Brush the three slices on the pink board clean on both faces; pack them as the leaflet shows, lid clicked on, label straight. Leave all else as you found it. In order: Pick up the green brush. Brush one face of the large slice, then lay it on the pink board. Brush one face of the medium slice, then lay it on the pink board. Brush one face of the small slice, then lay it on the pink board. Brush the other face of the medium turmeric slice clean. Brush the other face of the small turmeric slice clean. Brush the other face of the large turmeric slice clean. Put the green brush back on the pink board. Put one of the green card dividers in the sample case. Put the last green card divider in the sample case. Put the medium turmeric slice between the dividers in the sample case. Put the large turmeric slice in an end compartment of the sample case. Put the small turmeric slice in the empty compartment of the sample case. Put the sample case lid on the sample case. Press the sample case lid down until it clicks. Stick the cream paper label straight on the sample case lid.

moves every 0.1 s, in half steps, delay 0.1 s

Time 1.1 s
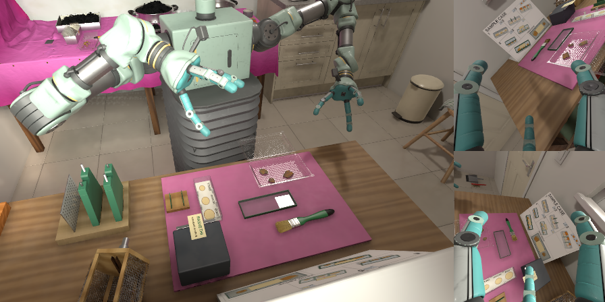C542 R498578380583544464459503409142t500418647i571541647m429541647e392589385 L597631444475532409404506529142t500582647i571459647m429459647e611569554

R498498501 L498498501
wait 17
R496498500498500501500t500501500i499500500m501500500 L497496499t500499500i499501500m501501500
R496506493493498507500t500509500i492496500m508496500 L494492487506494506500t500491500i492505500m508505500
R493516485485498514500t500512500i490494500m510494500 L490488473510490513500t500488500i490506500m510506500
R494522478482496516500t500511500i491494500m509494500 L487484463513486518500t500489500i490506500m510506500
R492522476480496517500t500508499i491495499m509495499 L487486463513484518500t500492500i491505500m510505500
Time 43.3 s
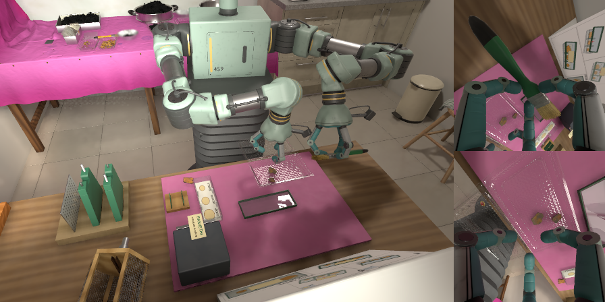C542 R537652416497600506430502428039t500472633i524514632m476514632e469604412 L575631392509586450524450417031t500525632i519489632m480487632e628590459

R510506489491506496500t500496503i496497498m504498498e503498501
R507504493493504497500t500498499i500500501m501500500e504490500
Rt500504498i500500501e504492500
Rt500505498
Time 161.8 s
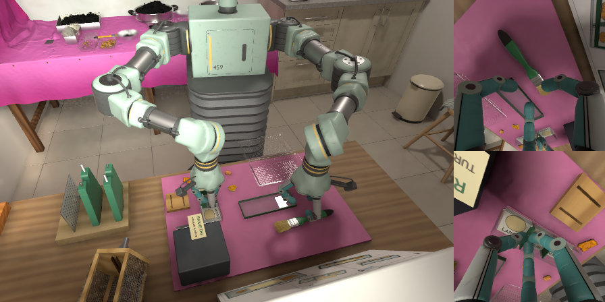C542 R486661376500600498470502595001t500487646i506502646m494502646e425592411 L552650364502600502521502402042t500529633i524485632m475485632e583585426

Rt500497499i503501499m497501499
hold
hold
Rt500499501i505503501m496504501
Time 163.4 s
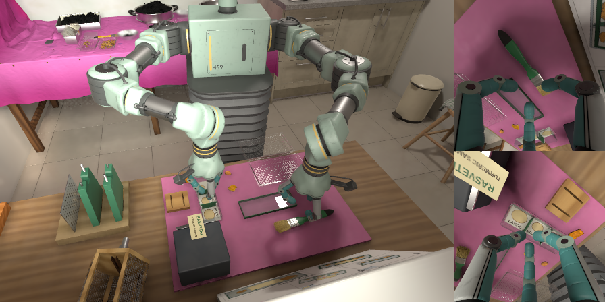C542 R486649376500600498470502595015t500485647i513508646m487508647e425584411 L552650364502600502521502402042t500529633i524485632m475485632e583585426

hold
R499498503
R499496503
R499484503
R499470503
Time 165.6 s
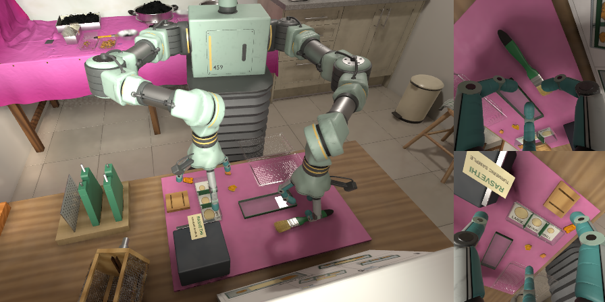C542 R486641376500600498470502595142t500418647i570541647m429541647e425579412 L552650364502600502521502402042t500529633i524485632m475485632e583585426

hold
R505498509500498500500t500506500i496498500m503498499
R511500514t500513500i490494500m510494499
R516502518t500513500i490494500m510495500
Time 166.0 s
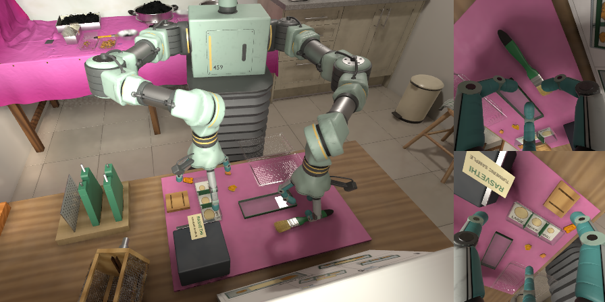C542 R487641377500600498469502595138t500424647i566538647m433538647e425579412 L552650364502600502521502402042t500529633i524485632m475485632e583585426

R517502520501498502500t500510500i491494500m510495500
R519502519t500506500i491494500m510494500
R521504522502496499500t500505500i490494500m510494500
R522506524502496499500t500505500i490495500m510494500
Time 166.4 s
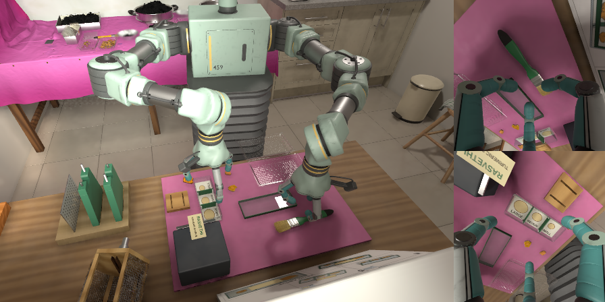C542 R490642380499600499468501595111t500435647i554531647m446531647e427580411 L552650364502600502521502402042t500529633i524485632m475485632e583585426

R527506528t500506500i490495500m510494500
R528506530500496500500t500507500i490495500m510494500
R531508530500496500500t500508500i490494500m510494500
R528510530500494500500t500508500i490494497m510494496
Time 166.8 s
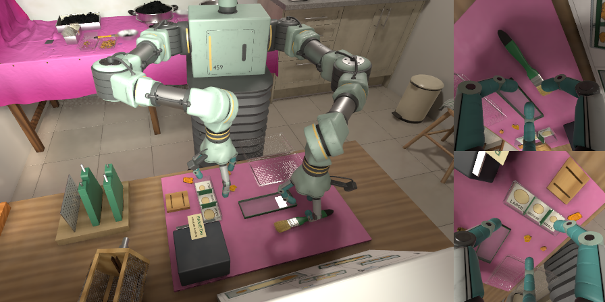C542 R495644385500600499466501594089t500443647i543525647m457525647e429581410 L552650364502600502521502402042t500529633i524485632m475485632e583585426

R527510528t500509500i490494493m510494493
R527510528500496500500t500509500i490494489m510494489
R526512526500496500500t500509499i490494488m511494489
R527512528t500512493i491495492m509495492
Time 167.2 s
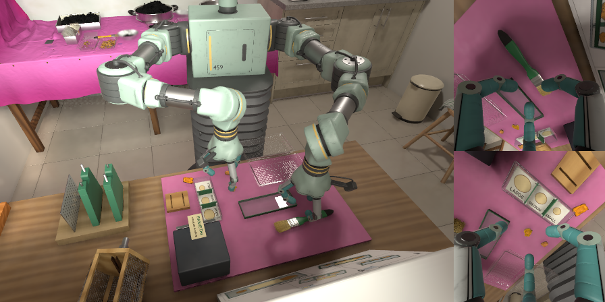C542 R500646389499600499463500593061t500453647i530517637m470517637e433582410 L552650364502600502521502402042t500529633i524485632m475485632e583585426

R526514526502496499500t500512489i497498496m503498496
R521514522t500512488i497498499m502499499
R515516517t500511492i499499499
R507514512500498500500t500504501i496498498m504498498
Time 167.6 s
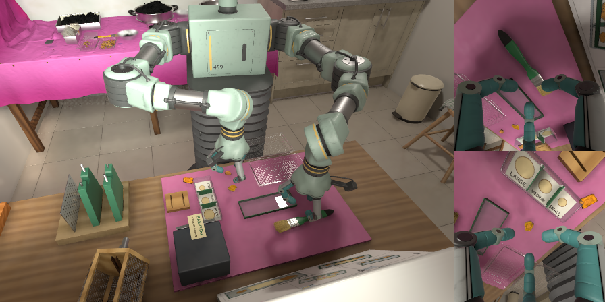C542 R504649393500600500462500592044t500468634i525514633m475515633e435585409 L552650364502600502521502402042t500529633i524485632m475485632e583585426

R506514510t500495505i499499500m501499500
R505514509t500498500
R504516507t500502496
R503510505t500505495
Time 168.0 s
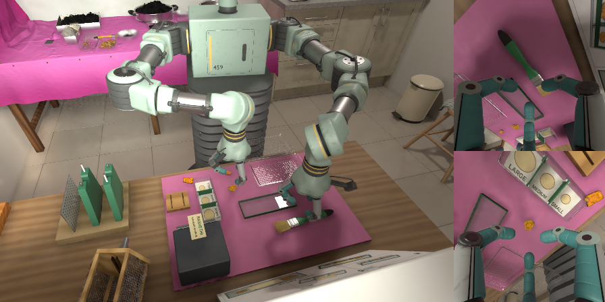C542 R505652394500600500461500592042t500468635i524514633m476514633e436587409 L552650364502600502521502402042t500529633i524485632m475485632e583585426

Rt500504497
Rt500501498i498499499m502499499
Rt500502500i499500500m501500500
Rt500501500
R498502501m499501500
R497526499500498500500
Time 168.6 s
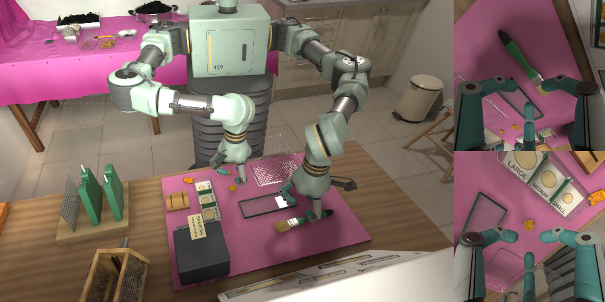C542 R505653394500600500461500592038t500472633i523513633m477513633e437587409 L552650364502600502521502402042t500529633i524485632m475485632e583585426

R496552498
R496570498500496500500
R497570499
R498554501
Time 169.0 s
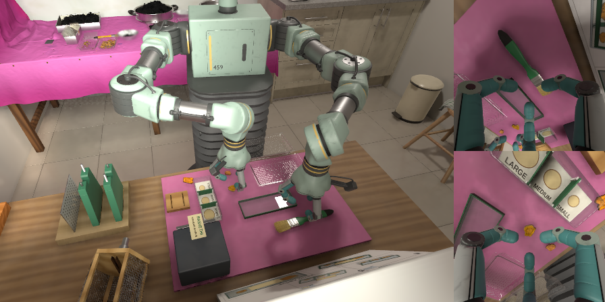C542 R505662394500600500460500591039t500472633i523514633m476514632e437594409 L552650364502600502521502402042t500529633i524485632m475485632e583585426

R499536503
R499518503
hold
hold
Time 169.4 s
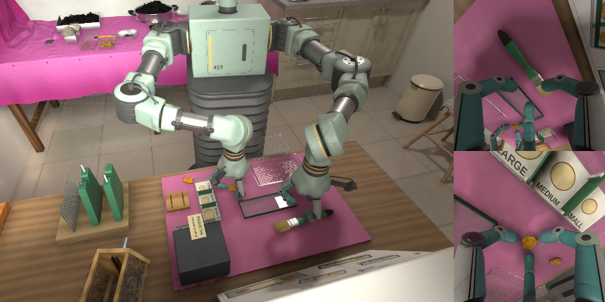C542 R505668394500600500459500591039t500472632i523514632m476514632e437597409 L552650365502600502521502402042t500529633i524485632m475485632e583585426

Ri501500500
hold
Rt500504500i497498500m503498500
Rt500505500i496498500m504498500
hold
Rt500503500i496498500m504498500
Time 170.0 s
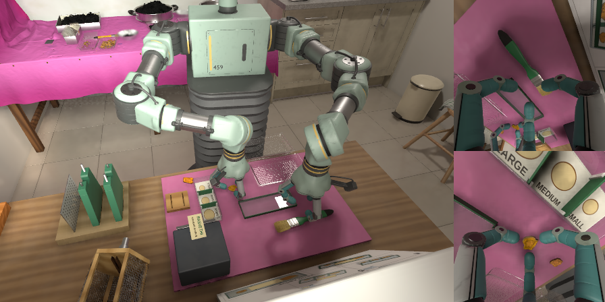C542 R505668393500600500459500591033t500476632i521512632m478513632e437597409 L552650364502600502521502402042t500529633i524485632m475485632e583585426

Rt500503500i496498500m504498500
Ri496498500m504498500
Rt500503500i496497500m504498500
Rt500503500i496497500m504497500
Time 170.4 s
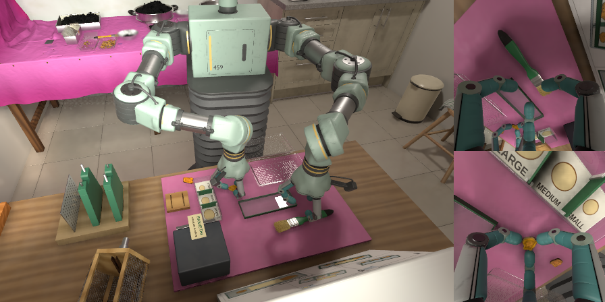C542 R505668393500600500459500591026t500479632i517510632m482511632e437597409 L552650364502600502521502402042t500529633i524485632m475485632e583585426

Rt500503500i501500500m499500500
Rt500504500i501501500
Rt500500499i498500499m501499499
Rt500501499i495497498m505497498
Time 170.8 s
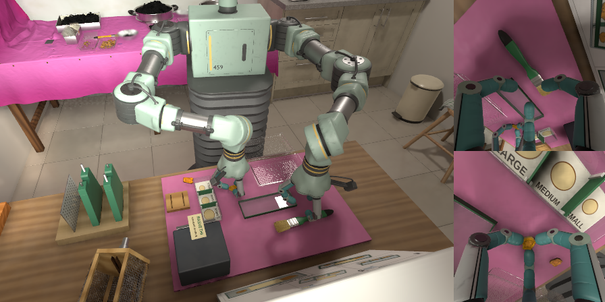C542 R505668393500600500459500591023t500482632i517510632m482510632e437597409 L552650364502600502521502402042t500529633i524485632m475485632e583585426

R499496503i494496497m506496497
R499476503m506497498
R492450498500504500500t500502499m505498498
R467430481500514500500i496498498
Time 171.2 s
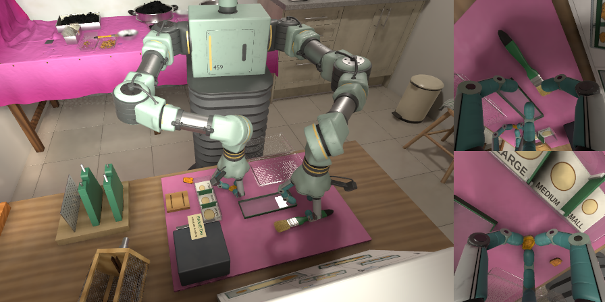C542 R505667394500600500459500591019t500481632i514508631m485508631e437595409 L552650364502600502521502402042t500529633i524485632m475485632e583585426

R435422463500526500500t500502499i497499499m503499499
R409432448500536500500t500502499i498499500
R400448444500538500500t500503502i499499503m502499503
R421478455500530500500t500503502i499499503m501499503
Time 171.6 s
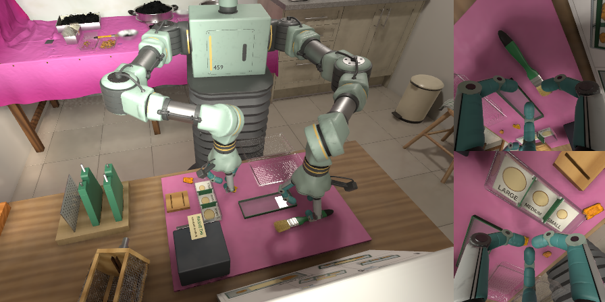C542 R494655387500600500474500597012t500484631i511506630m489507630e426588411 L552650365502600502521502402042t500529633i524485632m475485632e583585426

R447504472500520500500t500503501i498499502m502499502
R477512489t500505500i496498500m504498500
Rt500505500i496498500m504497500
Rt500505500i496498500m504497500
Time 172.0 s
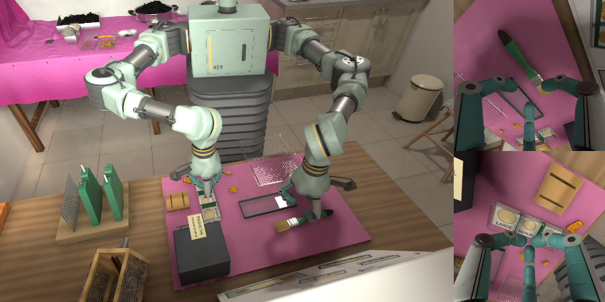C542 R484655381500600500486500599005t500488632i508505632m491505633e421588412 L552650364502600502521502402042t500529633i524485632m475485632e583585426

Rt500505500i496498500m504497500
R503496505500504500500t500493500i507504500m493504500
R512492509500510500500t500484501i515509499m486509499
R526488515500520500500t500481500i518510499m482510499
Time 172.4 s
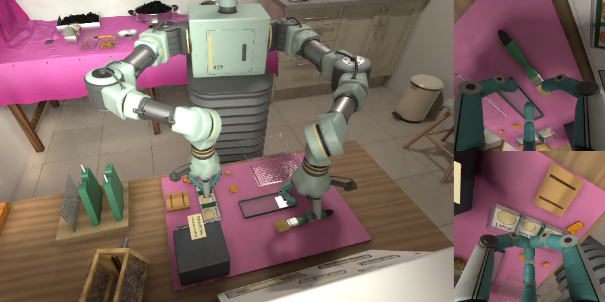C542 R485654381500600500487500599005t500489633i509505633m491505633e422588412 L552650364502600502521502402042t500529633i524485632m475485632e583585426

R537484522500530500500t500485501i514508500
R545482527500536500500
R547482527500540500500t500497500m497502500
R548482529500540500500t500499499
